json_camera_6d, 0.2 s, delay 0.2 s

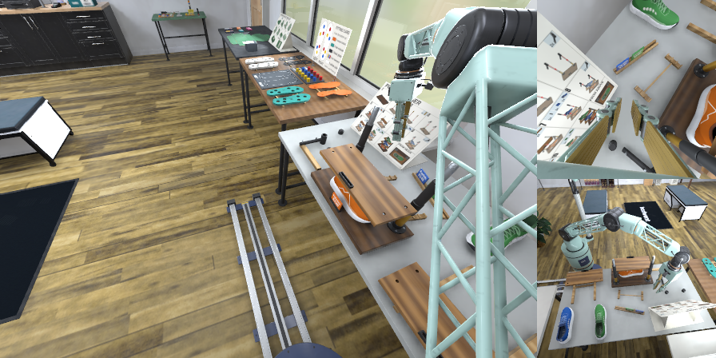R 589 -203 898, 21 80 56, -72 51 -47, 26. Base. Head 37 48. Camera 731, 0 -67 -74
{"arm": {"position": [0.589, -0.203, 0.898], "rotation": [0.661, 0.304, -0.686, -0.721, 0.511, -0.468], "gripper": 0.026}, "base": [0.000, 0.000, 0.000], "head": [0.651, 0.836]}

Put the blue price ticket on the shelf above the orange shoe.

{"arm": {"position": [0.655, -0.151, 0.902], "rotation": [0.450, 0.520, -0.726, -0.889, 0.340, -0.308], "gripper": 0.026}, "base": [0.000, 0.000, 0.000], "head": [0.649, 0.837]}
